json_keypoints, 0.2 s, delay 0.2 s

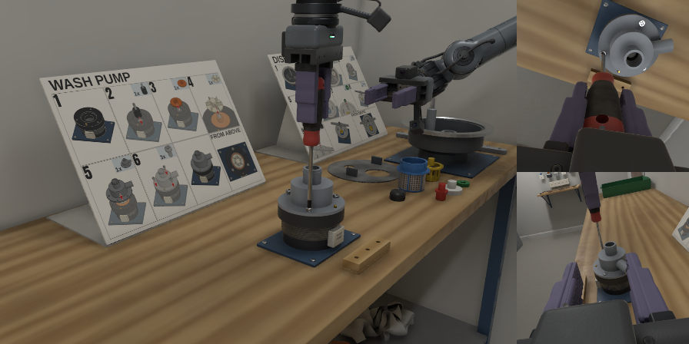R 415 -186 216, 0 100 -6, 100 0 0, 46. L 399 77 232, -1 1 -100, 17 -99 -1, 33. Base. Camera -4 689 374, 61 -73 -31, -77 -64 0
{"right": {"points": [414.9, -305.7, 223.2, 382.3, -185.8, 216.5, 448.2, -186.0, 216.4]}, "left": {"points": [399.5, 76.8, 351.6, 402.9, 51.5, 231.4, 394.1, 103.4, 231.8]}, "base": [0.0, 0.0, 0.000]}

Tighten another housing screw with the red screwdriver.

{"right": {"points": [415.1, -305.5, 223.7, 382.6, -185.6, 216.8, 448.4, -185.9, 216.7]}, "left": {"points": [399.2, 75.8, 357.5, 405.8, 69.5, 237.4, 391.8, 83.7, 237.5]}, "base": [0.0, -0.1, 0.000]}
